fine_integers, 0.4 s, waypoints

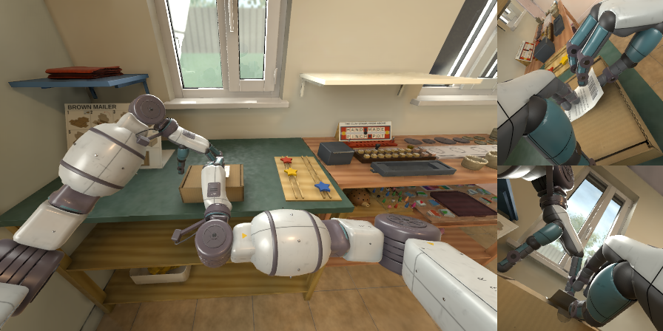R 751 76 105, 91 -1 -41, 41 0 91, 18, tips 22 37 154, 30 75 154, 6 75 154. L 813 148 90, 17 2 -99, -12 99 0, 117, tips 22 10 153, 30 -128 154, 7 -126 155. Base. Head -3 33. Camera 266 -5 445, 84 -4 -54, -5 -100 0
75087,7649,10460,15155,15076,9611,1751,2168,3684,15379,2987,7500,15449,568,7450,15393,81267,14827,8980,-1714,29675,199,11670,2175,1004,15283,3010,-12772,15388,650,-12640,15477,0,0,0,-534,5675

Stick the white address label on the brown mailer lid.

74249,7723,10368,15173,15118,9595,1363,2015,4045,15265,2986,7458,15450,570,7419,15356,81368,15135,6928,-1548,29839,1549,10081,2120,968,15242,3410,-11470,15738,456,-12436,15602,-3,-3,0,-519,5703
